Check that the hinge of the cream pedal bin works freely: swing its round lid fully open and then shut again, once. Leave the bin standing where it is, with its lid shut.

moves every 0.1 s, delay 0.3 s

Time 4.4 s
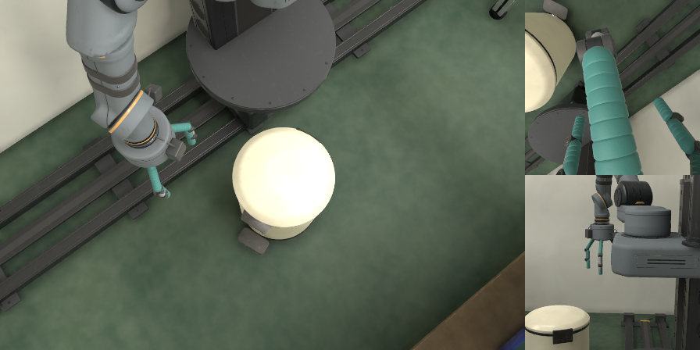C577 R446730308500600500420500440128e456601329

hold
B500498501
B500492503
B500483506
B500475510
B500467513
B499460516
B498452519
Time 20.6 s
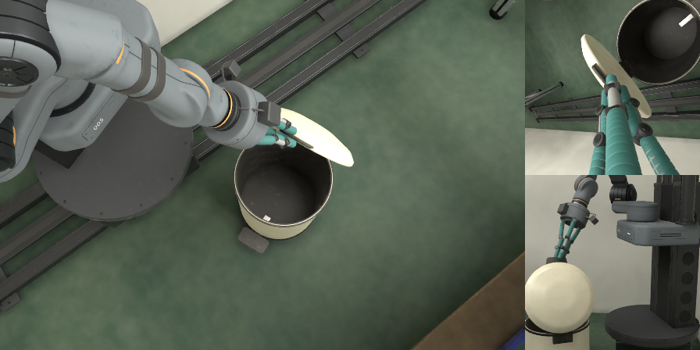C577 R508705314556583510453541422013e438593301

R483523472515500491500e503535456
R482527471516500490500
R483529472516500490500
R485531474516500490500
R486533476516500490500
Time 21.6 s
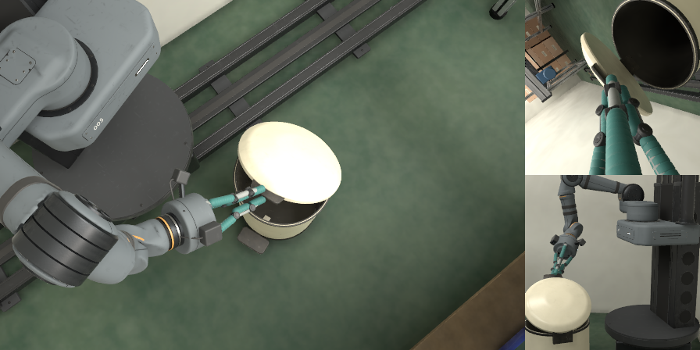C577 R493732289576546546474586457012e437643251

R494542488514502491500
R496540491513502491500
R498536493512502493500
R499530496509502495500
R500524497507502496500e488547524
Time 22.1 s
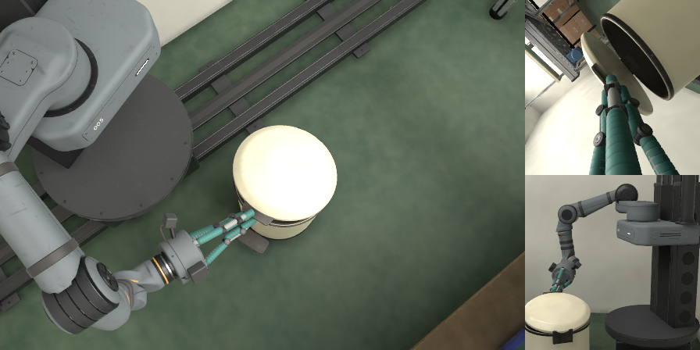C577 R489753282581516556491598485012e426687243

R501517498505502497500e491536524
R501511499e493522519
Re497509511
R502502499500501500500
hold
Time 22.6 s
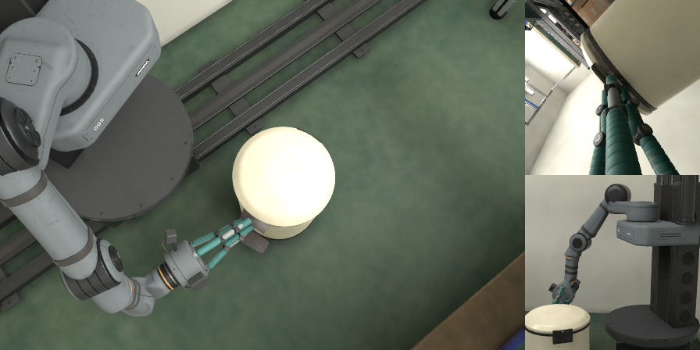C577 R488766281582500557500600500012e419710256

hold
hold
R501501498499501501518
R501501498499501501526
R496501495
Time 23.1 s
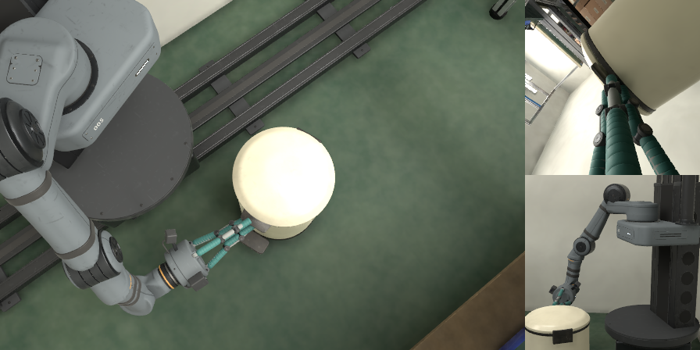C577 R488766281583499556501600501012e418711257

R489500491500500500540
R481498486500500500540
R476495483500500500540
R474487482500500500540
R476478483500500500540
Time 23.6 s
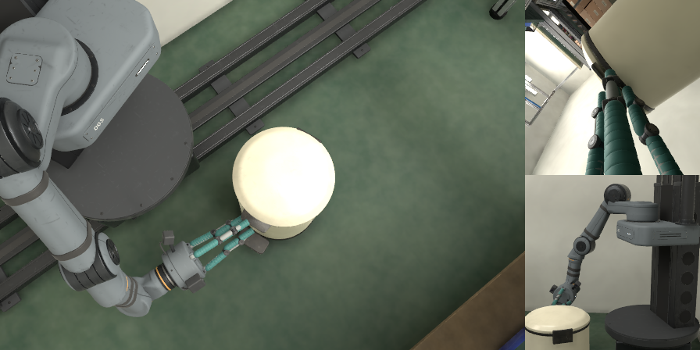C577 R485766279583500556500600501037e414711256

R481468488500499500537
R486463492
R492467496
R496475498e498477490
R498486499
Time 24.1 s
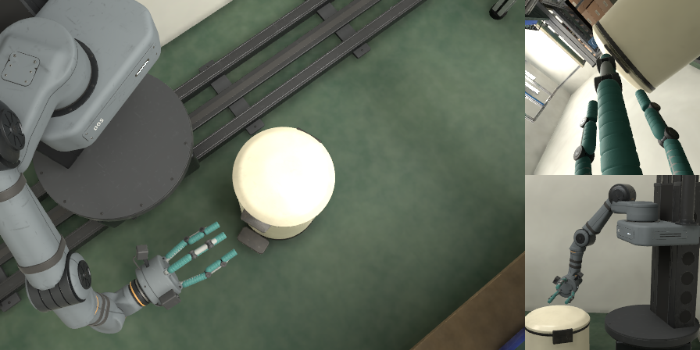C577 R473755270583500556499600500082e406696242

R499495500
R500500500500500499500
hold
hold
R501500500
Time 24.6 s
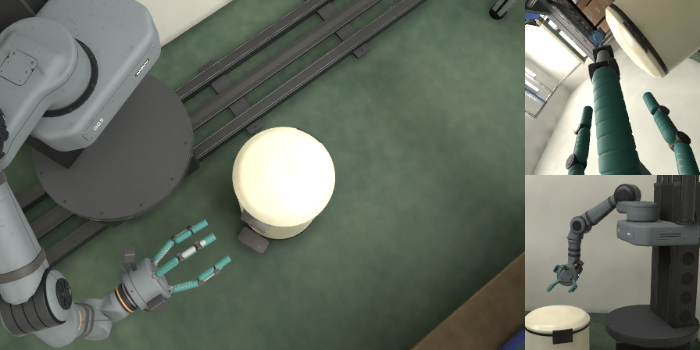C577 R471747269583500556500600500096e406689239

hold
hold
hold
hold
hold
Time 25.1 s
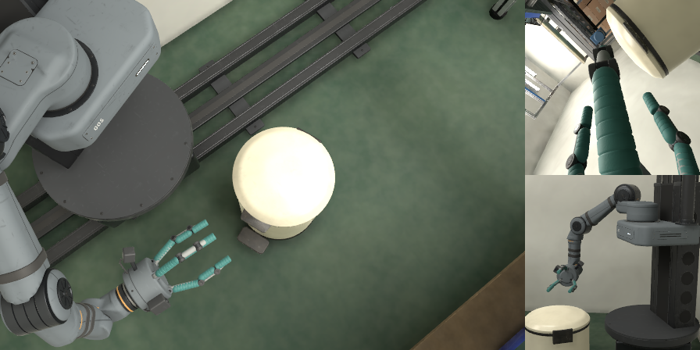C577 R471747269583500556500600500096e406689239

hold
hold
hold
hold
hold
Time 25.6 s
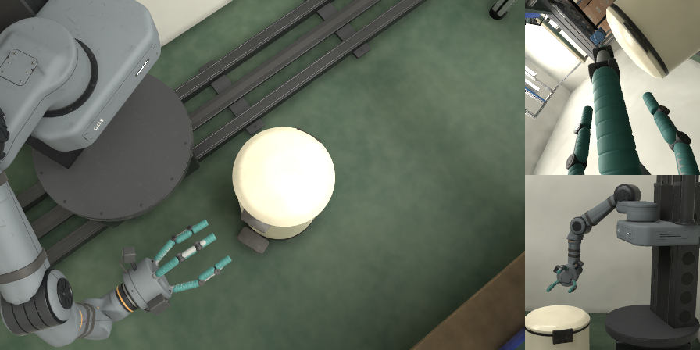C577 R471747269583500556500600500096e406689239

done
